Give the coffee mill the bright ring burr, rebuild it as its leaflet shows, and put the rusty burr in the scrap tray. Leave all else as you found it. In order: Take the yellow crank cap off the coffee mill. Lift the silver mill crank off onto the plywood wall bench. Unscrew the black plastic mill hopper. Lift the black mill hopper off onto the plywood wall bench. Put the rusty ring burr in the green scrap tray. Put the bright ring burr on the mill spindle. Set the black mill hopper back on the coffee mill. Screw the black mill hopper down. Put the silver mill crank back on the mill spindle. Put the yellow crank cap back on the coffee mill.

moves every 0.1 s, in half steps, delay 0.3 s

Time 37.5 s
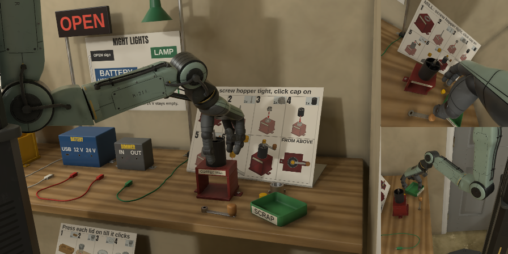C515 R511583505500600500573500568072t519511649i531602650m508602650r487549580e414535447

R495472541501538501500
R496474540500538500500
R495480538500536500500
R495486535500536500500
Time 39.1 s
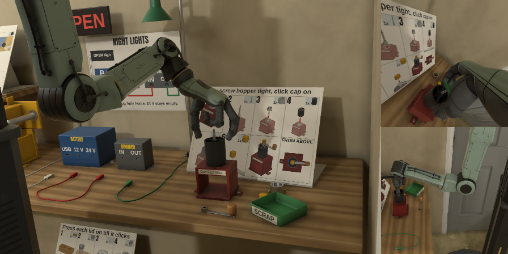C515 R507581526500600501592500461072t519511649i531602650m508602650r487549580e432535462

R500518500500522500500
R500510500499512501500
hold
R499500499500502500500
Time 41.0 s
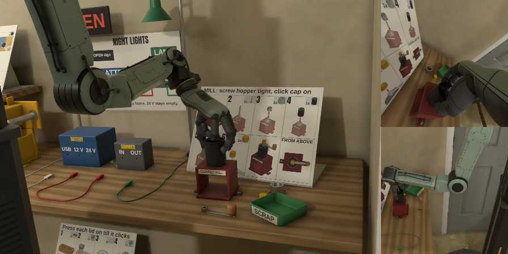C515 R508587526500600500577500437055t520518649i531591650m508592650r487549580e436534469

R499500501t502533494i498486498m499486496r500500496
R499500501500496500500t504543488i498479496m499480494
R500498500500484500500m499480493r500500496
R501498499500468500500t504542487i498477495m500477493r500500497
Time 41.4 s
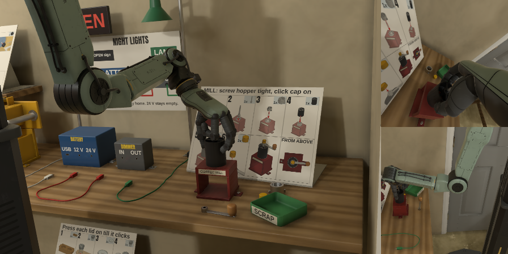C515 R508587526500600500577500437051t519520649i531590650m508591649r487549578e436534469

R501498501500446500500t502542487m500478493r500500497
R501498501500428500500r500501497
R501500501501424499500t499543487r500501497
R501500501501430499500
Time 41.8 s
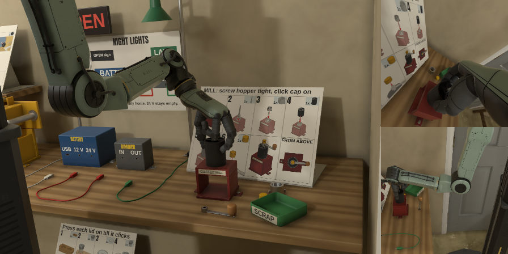C515 R507587526500600500587500451049t523521649i531590650m507589649r487549574e434534466

R500500500501436499500r500501497
R500500500501440499500
R500500500501444499500
R500500500500448500500r499501498
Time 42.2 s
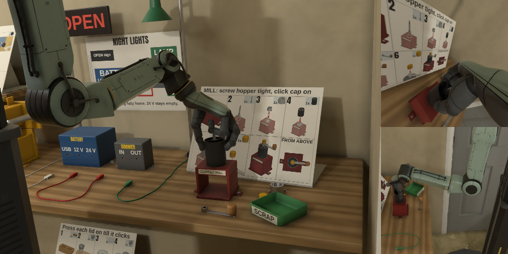C515 R508587526500600499600500510049t520521649i531589650m508589650r487550570e425536452

R501500499500448500500
R501500499503448500500
R500500500501448501500
R501500501500450500500
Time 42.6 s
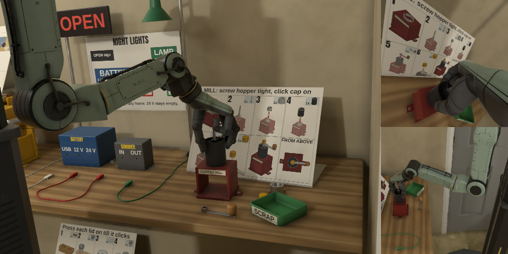C515 R508587526500600499590500545049t520521649i531589650m508589650r486551568e422535449

R501500501500450500500
R500500500500448500500
R503500500500444500500
R503500500500440500500
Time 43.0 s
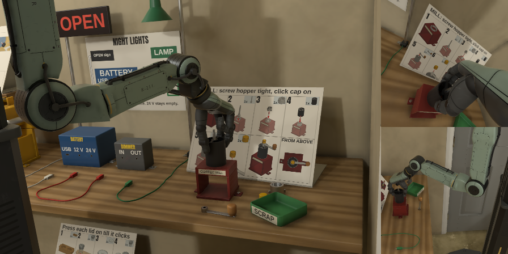C515 R507587526500600500562500579049t520521649i531589650m508589650r486551567e422536450

R503500500500440500500
R503500500500436503500
R501500501500428503500
R501500501499422501500
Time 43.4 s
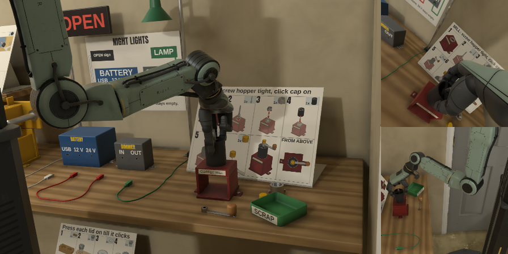C515 R507587526501600500522500597049t520521649i532589650m508589650r486551567e430535455

R503502500499414501500
R503502500499408501500
R501500501499416501500
R501500501499438501500
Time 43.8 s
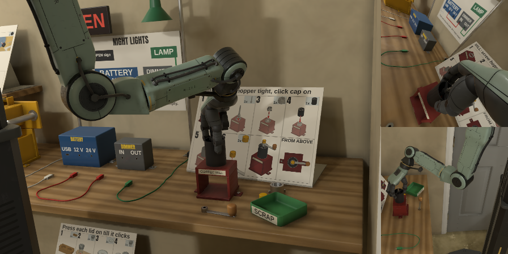C515 R507587526501600500464500593049t520521649i532589650m508589650r486551567e446533462

R503500500499462501500t500543486m500479493
R501500501499484501500
R501500501499496501500
hold
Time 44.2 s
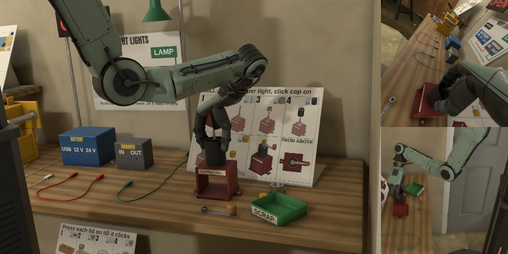C515 R507587526501600501425500566049t520521649i532589650m508589650r486551567e457529469

hold
Rt500525495i498487498m500488497
Rt500502500i500499500m500499500
Rt500499500i500501500m500501500
hold
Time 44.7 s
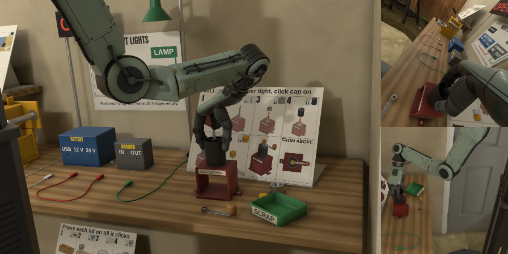C515 R507587526500600501424500565050t520520649i532590650m509590650r486551567e458529469

Rt499500500i499500500
Rt499500500i499500500m500501500
Rt499496500i500504500m500504500
Rt499494499i499507499m500508499r500498505
Rt500496499i499507499m499505499r501499506
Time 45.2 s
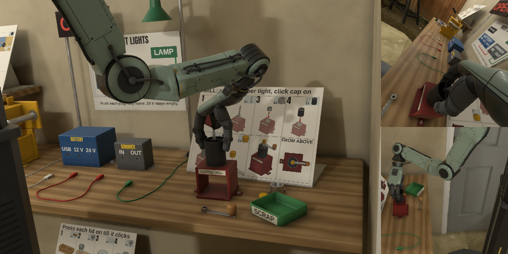C515 R508587526500600501424500565054t520518649i532592650m509592650r486551567e458529470

Rt500499500i499502500m499501500r500500508
R500500500499508501500t500502500i500499500r500499507
R500500500500522500500r500499506
R499500499500544500500t500502500i500498500r501498504
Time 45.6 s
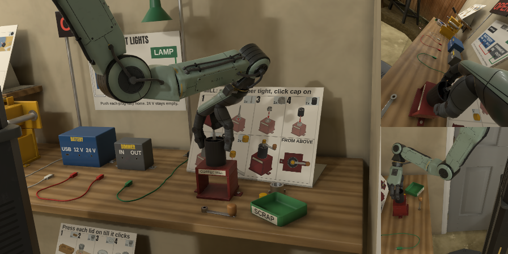C515 R508587526500600500424500565066t519513648i531599649m508598649r486550572e458528470

R499500499500572500500
R499500499500588500500
R499500499500590500500
R497500500500586497500
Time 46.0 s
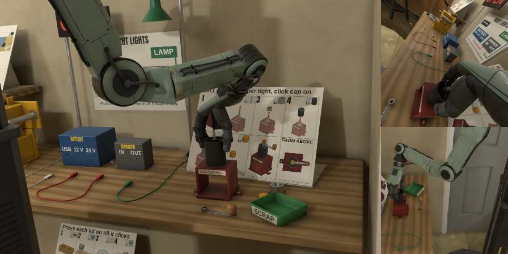C515 R508587526500600500443500582062t519515648i531596650m508597650r487549579e451532465

R499500501500576497500
R500500500500570497500
R500502500500566497500
R500502500501560499500
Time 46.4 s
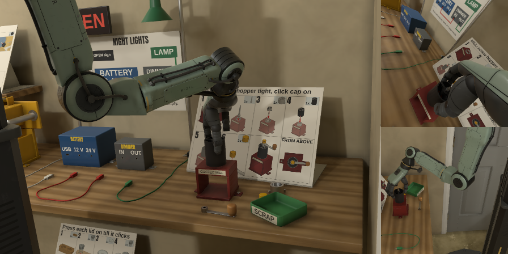C515 R507587526499600499505501600061t520516648i531596650m508597650r487548580e433535456

R500500500501554499500
R500500500500552497500
R499500501499552499500
R499500501499550499500
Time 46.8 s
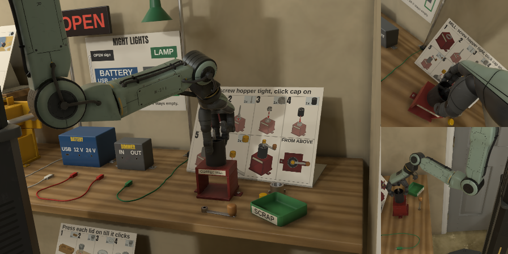C515 R508587526499600500551500586061t520516648i531596650m508597650r487548580e424536451

R500500500499550499500
R500500500500552500500
R500500500500552500500
R501500501499554499500
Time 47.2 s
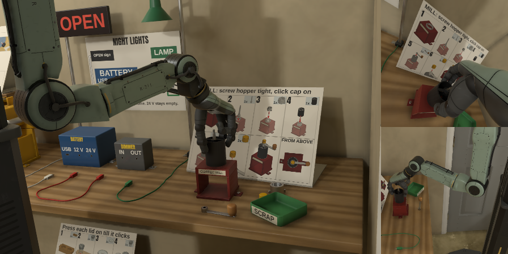C515 R508587526500600500580500560061t520516648i531596650m508597650r487548580e421535448

R501500501499554499500
R499500501500556500500
R499502501500562500500
R501500501500568500500
